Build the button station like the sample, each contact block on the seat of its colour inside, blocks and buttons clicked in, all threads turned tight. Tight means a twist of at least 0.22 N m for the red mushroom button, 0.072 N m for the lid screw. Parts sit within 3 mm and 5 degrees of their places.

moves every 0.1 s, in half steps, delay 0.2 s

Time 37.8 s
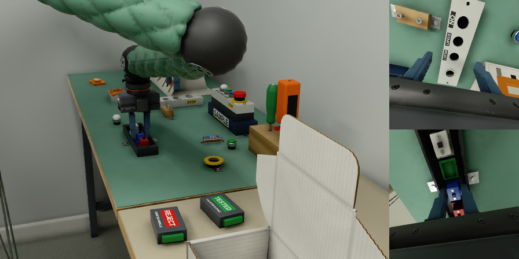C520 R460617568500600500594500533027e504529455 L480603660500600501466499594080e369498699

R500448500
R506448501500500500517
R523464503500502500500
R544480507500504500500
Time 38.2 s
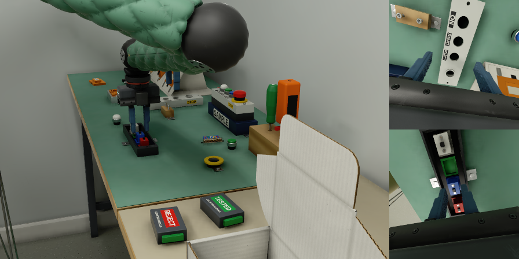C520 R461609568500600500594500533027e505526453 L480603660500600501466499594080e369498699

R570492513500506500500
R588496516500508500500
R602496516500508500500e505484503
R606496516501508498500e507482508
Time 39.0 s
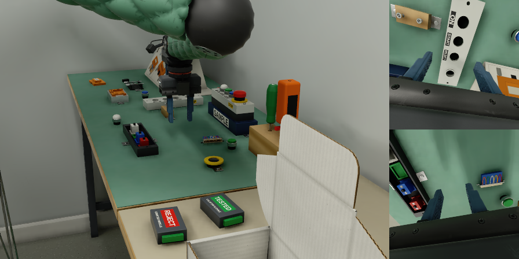C520 R497606574499600500597501523044e507518452 L480603660500600501466499594080e369498699

R608496517499508497500
R605494518501508498500
R608494517501510498500
R605494518501510498500e511502548
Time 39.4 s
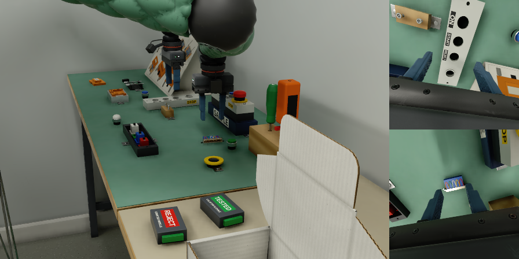C520 R518606577500600500598500518044e508518455 L480603660500600501466499594080e369498699

R607492519500508500500e513498554
R610492518500508500500
R597498516499508497500
R591498515499508497500
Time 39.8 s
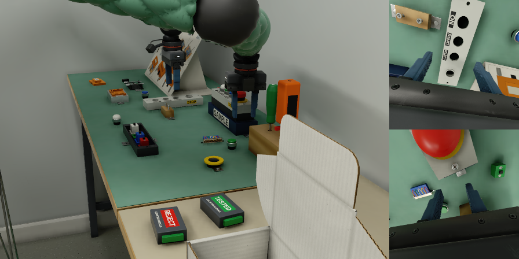C520 R541605581499600500599501511044e510517462 L480603660500600501466499594080e369498699

R568504512501506498500
R544512507501504498500
R519514503
hold
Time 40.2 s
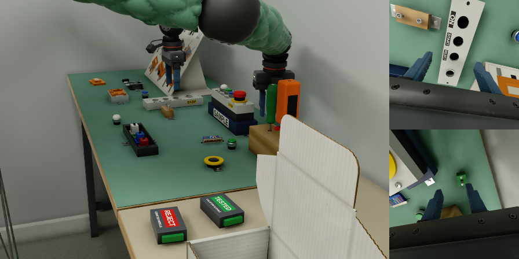C520 R558606583499600500600501506044e511518469 L480603660500600501466499594080e369498699

hold
R496496498
hold
hold
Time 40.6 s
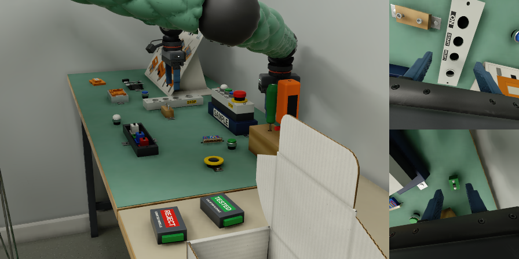C520 R560608584500600500600500506044e511518470 L480603660500600501466499594080e369498699

R497498501
R497510501500502500500
R498522499
R498534499
R498538499500502500500
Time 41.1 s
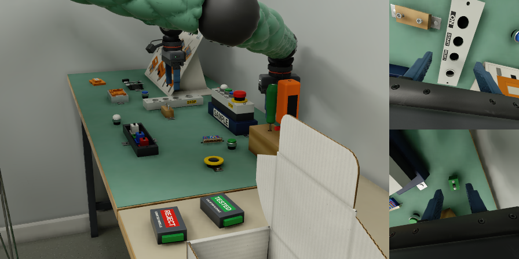C520 R560610583500600500600500505044e511520471 L480603660500600501466499594080e369498699

R496534500
R496524500
R497510501
R498500499
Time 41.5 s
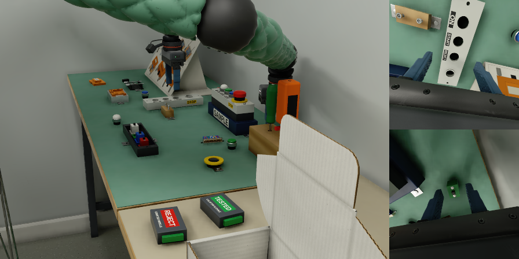C520 R560618583500600500600500504044e510523472 L480603660500600501466499594080e369498699

hold
hold
hold
hold
hold
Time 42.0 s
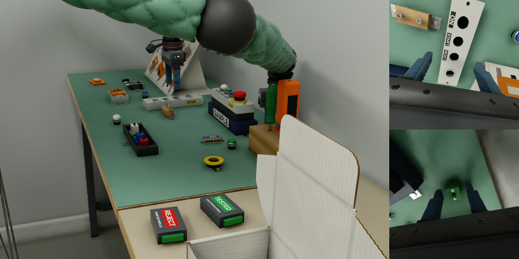C520 R560619583500600500600500504044e510523472 L480603660500600501466499594080e369498699

R497494501
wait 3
R498496499500500500460
R498496499500500500460
R497496501498500499460
R497496501498500499473
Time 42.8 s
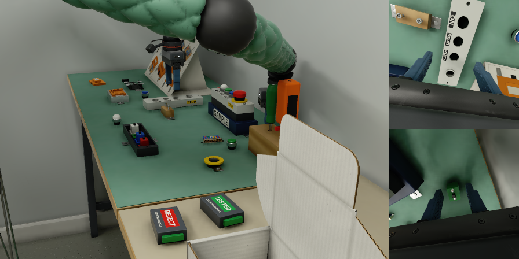C520 R560618583500600500600500504038e510523472 L480603660500600501466499594080e369498699

hold
hold
R495486497
R490466497
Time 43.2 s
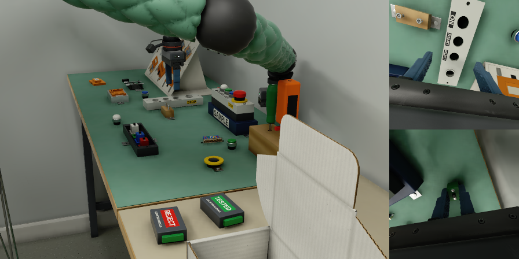C520 R560618583500600499600500504019e510523473 L480603660500600501466499594080e369498699

R479454494501498498500
R455454488500496500500
R430466480500496500500
R408476473500494500500
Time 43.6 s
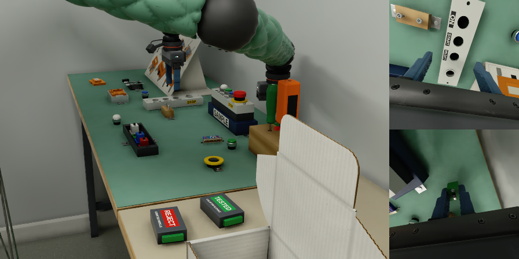C520 R556611582500600500600500505019e510520468 L480603660500600501466499594080e369498699

R397486469499492502500
R390488468499492502500e493494465
R391488471499492502500
R394486475499492502500
